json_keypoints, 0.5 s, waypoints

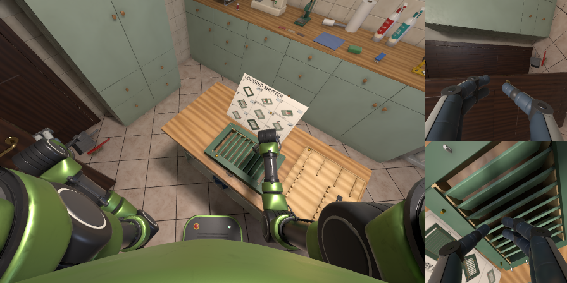R 526 -257 96, 11 17 -98, -46 88 10, 20, tips 0 -20 146, 12 18 147, -12 18 146. L 391 590 422, 64 72 -26, -20 -17 -96, 20, tips 0 19 146, 12 -18 147, -12 -18 147. Base. Camera 99 2 931, 49 1 -87, 2 -100 0
{"right": {"points": [512.7, -277.4, 213.8, 535.3, -274.8, 94.3, 516.8, -239.3, 98.3], "thumb": [0.0, -19.6, 145.9], "index": [11.5, 18.0, 146.5], "middle": [-11.5, 17.6, 146.5]}, "left": {"points": [314.0, 503.7, 453.7, 387.1, 586.8, 403.1, 395.2, 593.4, 441.8], "thumb": [0.0, 18.9, 145.7], "index": [11.5, -18.3, 147.1], "middle": [-11.5, -18.3, 147.1]}, "base": [0.0, 0.0, 0.000]}

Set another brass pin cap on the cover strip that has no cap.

{"right": {"points": [529.1, -490.9, 205.6, 563.9, -477.8, 89.7, 547.6, -441.2, 96.0], "thumb": [0.0, -20.4, 145.8], "index": [11.5, 17.9, 146.6], "middle": [-11.5, 17.4, 145.8]}, "left": {"points": [314.2, 503.0, 453.7, 387.2, 586.1, 403.0, 395.4, 592.8, 441.5], "thumb": [0.0, 18.8, 145.7], "index": [11.5, -18.2, 147.1], "middle": [-11.5, -18.2, 147.1]}}
